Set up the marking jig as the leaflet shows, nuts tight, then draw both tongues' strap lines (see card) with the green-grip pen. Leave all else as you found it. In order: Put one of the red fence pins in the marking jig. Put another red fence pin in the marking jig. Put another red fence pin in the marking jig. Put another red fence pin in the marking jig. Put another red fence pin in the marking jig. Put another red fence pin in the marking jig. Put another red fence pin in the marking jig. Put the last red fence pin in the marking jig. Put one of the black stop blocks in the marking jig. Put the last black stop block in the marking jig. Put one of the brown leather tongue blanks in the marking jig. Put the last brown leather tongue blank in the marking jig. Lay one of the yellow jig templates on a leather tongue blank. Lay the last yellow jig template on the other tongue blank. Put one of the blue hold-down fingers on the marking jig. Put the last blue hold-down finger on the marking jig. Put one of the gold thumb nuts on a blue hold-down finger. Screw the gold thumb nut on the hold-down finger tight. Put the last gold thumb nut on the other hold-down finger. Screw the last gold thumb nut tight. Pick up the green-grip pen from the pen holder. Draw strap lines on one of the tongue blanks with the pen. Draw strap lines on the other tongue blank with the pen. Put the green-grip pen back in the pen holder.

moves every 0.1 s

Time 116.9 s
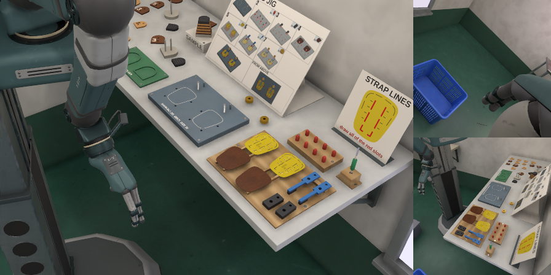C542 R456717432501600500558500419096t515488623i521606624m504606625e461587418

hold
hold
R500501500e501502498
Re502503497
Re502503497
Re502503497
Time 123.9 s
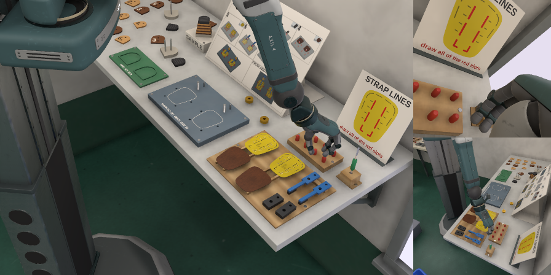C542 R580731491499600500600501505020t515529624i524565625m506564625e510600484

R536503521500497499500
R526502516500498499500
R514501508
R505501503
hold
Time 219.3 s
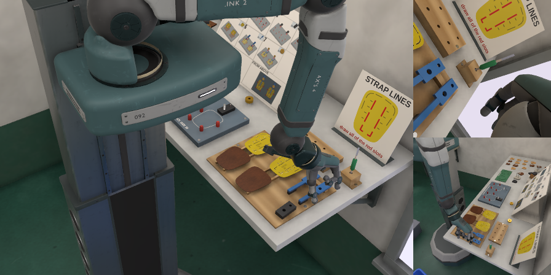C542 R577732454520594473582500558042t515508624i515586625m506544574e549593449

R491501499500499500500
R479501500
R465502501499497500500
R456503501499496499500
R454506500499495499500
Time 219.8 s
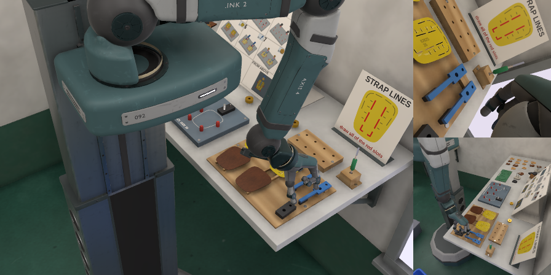C542 R561733454522594473579499562042t515508624i515586625m506544574e549595452

R458510500499496500500
R474514500
R490516500500499500500
R499511500
hold
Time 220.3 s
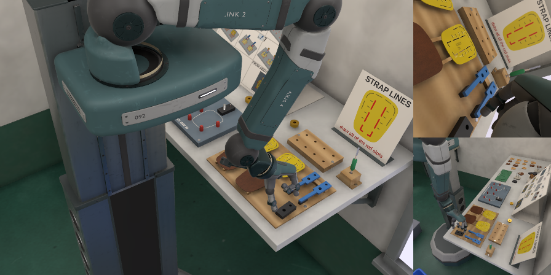C542 R552739454522594473577500564042t515508624i515586625m506544574e548605454

hold
hold
R500508500
R500515501
R499517501
R499514500
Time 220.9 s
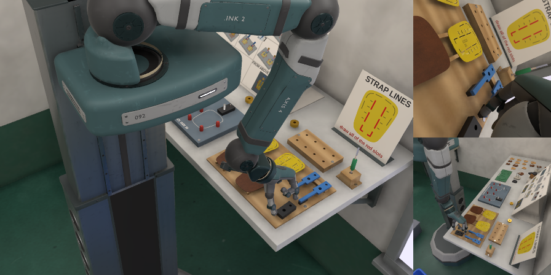C542 R552744454522594473577500564042t515508624i515586625m506544574e548610454

R500508500
R500503500
hold
Rt500505500i500494500
Rt500511500i500488500
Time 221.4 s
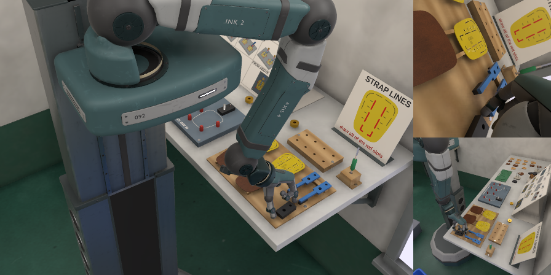C542 R552746454522594473577500564041t515508624i515585625m506544574e547612454

Rt500511500i500488500
Rt500510500i500489500
Rt501501500i501497500
Rt501507499i502491499m500500498
Rt501513498i502485497m500500497
Rt501515498m500500497
Rt501517497i502483497m500500497
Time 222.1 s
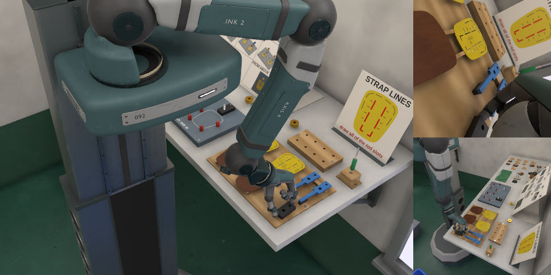C542 R552746454522594473577500564031t515514624i515576625m506544571e547612454

Rt501518497m500500497
Rm500500497
Rt501517498m500500497
hold
R500499500i501483497m500500497
R500493500
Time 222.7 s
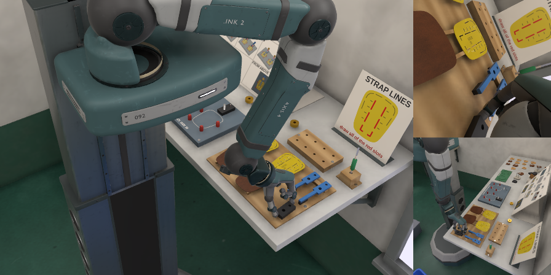C542 R552746454522594473577500564031t515514624i516576625m506544566e547612454

R500486500m500500497
R503479499
R510475498500501500500
R524480496500503500500
R538489494500504500500
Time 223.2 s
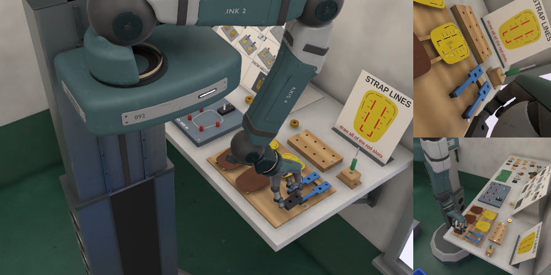C542 R557736454522594473578500563031t515514624i515576625m506544563e549601453

R543493493500504500500
R539494494500504500500
R529496495500503500500
R520497497500502500500
R510498498
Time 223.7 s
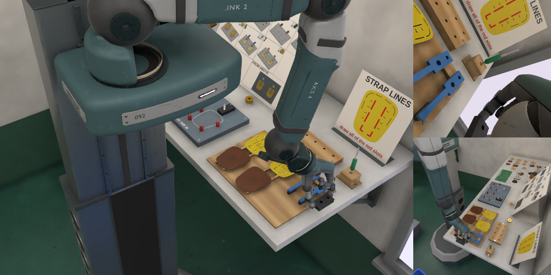C542 R575734451520594472582500558031t515514624i515576625m506544563e550595448

R503499499
hold
hold
B499500500
B494500500
B486500500
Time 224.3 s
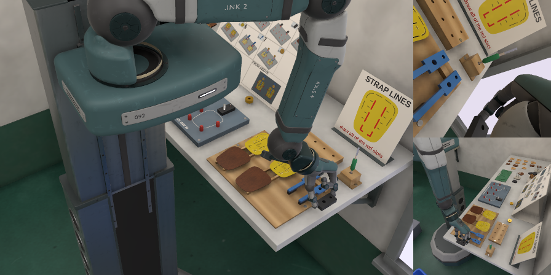C542 R575734451520594472582500558031t515514624i515576625m506544563e549595448

B478500500
B471500500
B465500499
B459500499
B452500499
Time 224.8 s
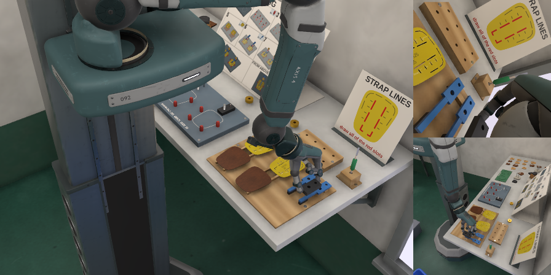C542 R567734465520594472582500557031t515514624i515576625m506544563e541595462

B447500499
B442500499
B437500499
B434500499
B432500499
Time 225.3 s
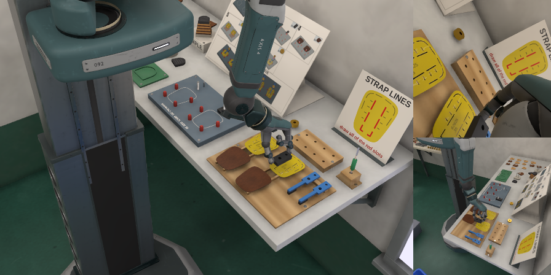C542 R552734489520594471582500557031t515514624i515576625m506544563e525595489

B429500499
B427500499
B427500499
B427500499
B427500499
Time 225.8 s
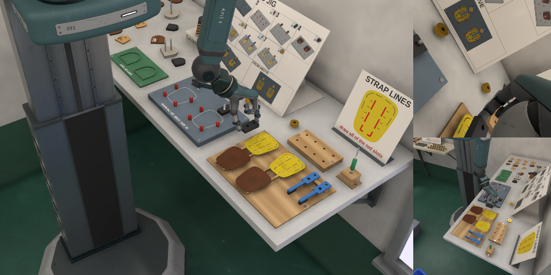C542 R533734522520594471582500557031t515514624i515576625m506544563e505595522

B429500499
B432500499
B435500499
B438500499
B442500500
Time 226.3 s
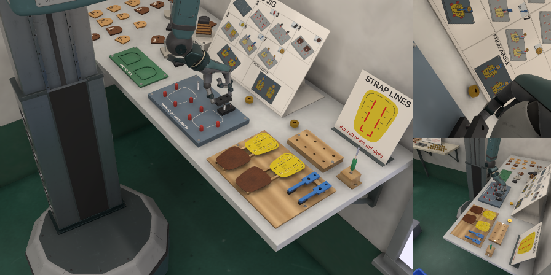C542 R513734556520594471582500557031t515514624i515576625m506544563e487595553

B448500500
B454500500
B459500499
B465500499
B473500499
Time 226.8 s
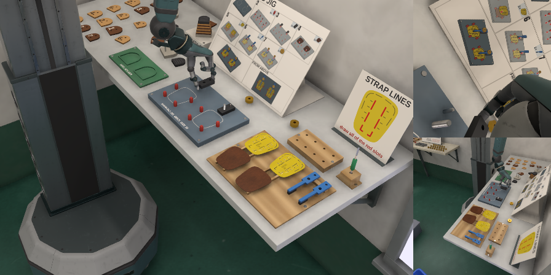C542 R500734576520594471583500556031t515514624i515576625m506544563e475595573

B480500500
B487500500
hold
hold
hold
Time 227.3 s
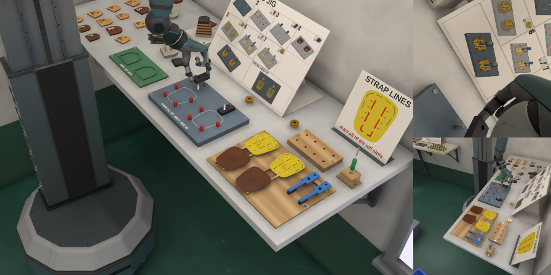C542 R497734582520594471583500556031t515514624i515576625m506544563e472595578

hold
hold
R497503503500499500500
R496506504500498499500
R497507503
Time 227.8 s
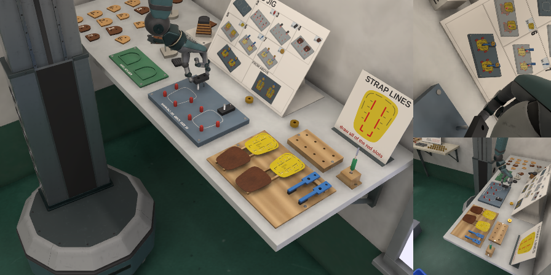C542 R497735582520594471582500557031t515514624i515576625m506544563e472596579

R499507502
hold
hold
hold
R499504500
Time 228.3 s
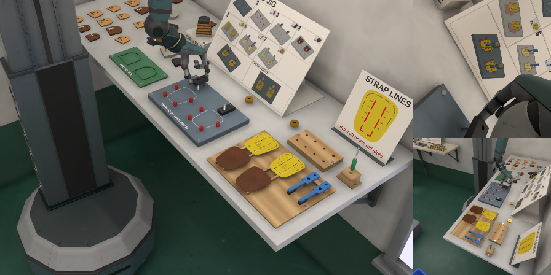C542 R496737583521594471582499558031t515514624i515576625m506544563e472598579

R499508500
R500510500
R500510500
R499510500
R500509500
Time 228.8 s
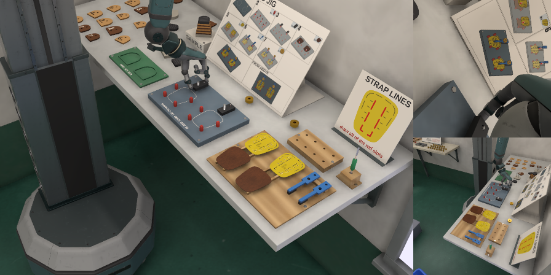C542 R496742583521594471582499558031t515514624i515576625m506544563e471603579

hold
R500501500
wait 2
Rt501509499i501492499
Rt499500500i500499500
Rt500498500i500502500
Rt500496500i500504500
Rt500493500i500509500m500499503
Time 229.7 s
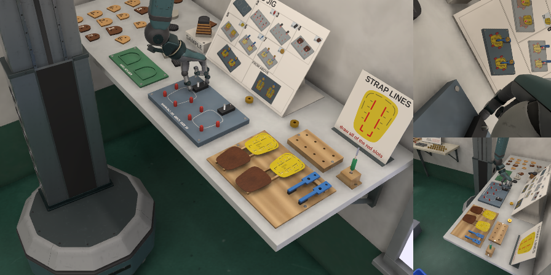C542 R496743583521594471582499558036t515511625i515580625m506544563e471605579

Ri500508500m500500506
Rt500497500m500500507
Ri500501500m500500506
R500495500t501501500m500500505
R500486500m500500504
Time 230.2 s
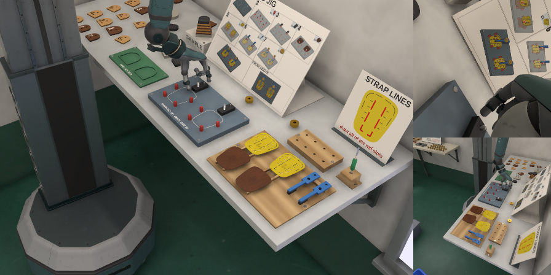C542 R496742583521594471582499558043t515507625i515586625m506543572e471604579

R494479495501502500500
R485477485502506501500
R476481475504511502500
R468490467505515502500
R464496463506517502500
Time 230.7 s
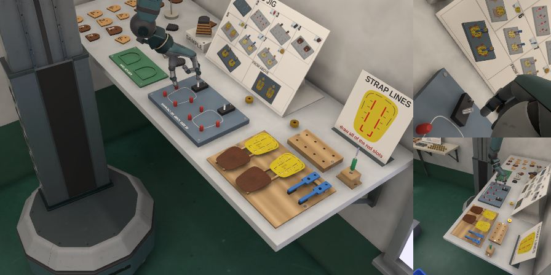C542 R485733572514596475590498543043t516507625i515586625m506544574e473595573

R464498463506518502500
R466498464505518501500
R468498465505518501500
R469498467505518501500
R470498468504518501500
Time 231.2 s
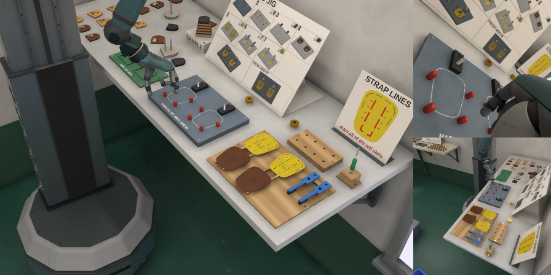C542 R469732556505598481599497513043t516507625i515586625m506544574e472599555

R471498469504518500500
R472498470504518500500
R472499471504518500500
R474499472503518500500
R474498473503519500500
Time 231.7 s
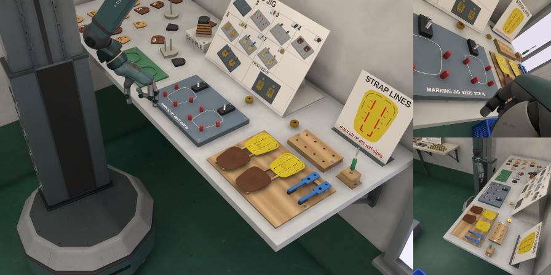C542 R453731540499599488597498476043t516507625i515586625m506544574e467603534

R475498474503519499500
R475499475503519499500
R476499476503518499500
R477498476503518499500
R477498477503519499500
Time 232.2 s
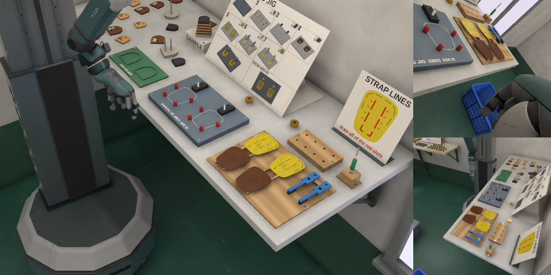C542 R440730528499600495583498444043t516507625i515586625m506544574e457605514

R477499477503518499500
R477499478502518499500
R480499481502516499500
R484499485502513499500
R489499489501508500500
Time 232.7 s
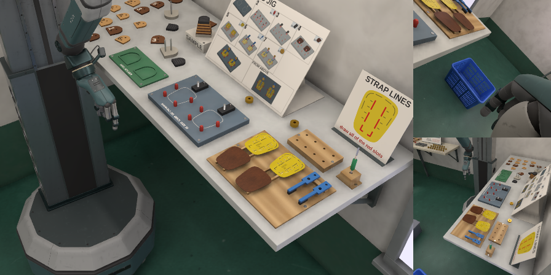C542 R431729519500600500564500423043t516507625i515586625m506544574e443605500

R494499494500504500500
R498500498
hold
hold
B500500501
B500500505
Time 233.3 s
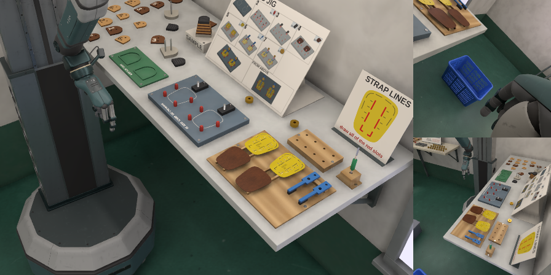C542 R430729518500600500562500422043t516507625i515586625m506544574e441605498

B501500512
B502500520
B502500527
B502500533
B503500538
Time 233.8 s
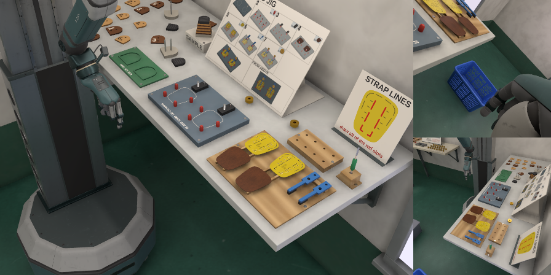C542 R434729521500600500567500426043t516507625i515586625m506544574e447605502

R500500501 B504500544
B504500550
R501500500 B504500556
B505500560
B505500565
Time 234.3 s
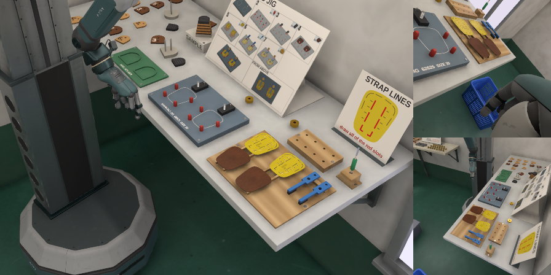C542 R445729530500600500580500440043t516507625i515586625m506544574e462605515

R500500500500499500500 B505500569
B506500573
B506500577
B506500580
B507500582
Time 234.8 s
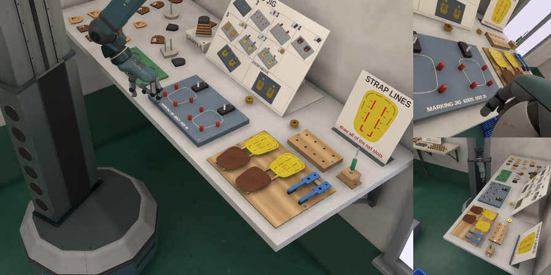C542 R457729546500600500593500464043t516507625i515586625m506544574e478605537

B507500584
B507501586
B507501587
R500500501500500500500 B507501587
R500500500 B507501587
